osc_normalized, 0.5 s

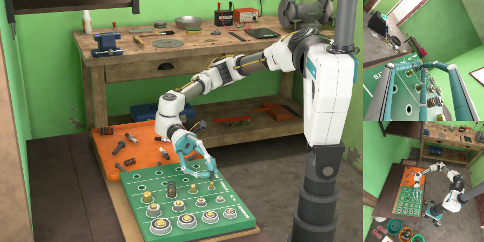R 351 96 104, -49 87 -12, 75 48 45, 9, tips 0 -13 198, 4 4 197, -12 7 199. Base. Camera 401 1334 825, 3 -91 -41, -100 -3 -1

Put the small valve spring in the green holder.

[-0.010, 0.003, -0.014, 0.019, -0.069, 0.014, 1.00, 0.000, 0.000, 0.000, 0.000, 0.000, 0.000, 0.000, 0.000, 0.000, 0.000, 0.000, 0.000]
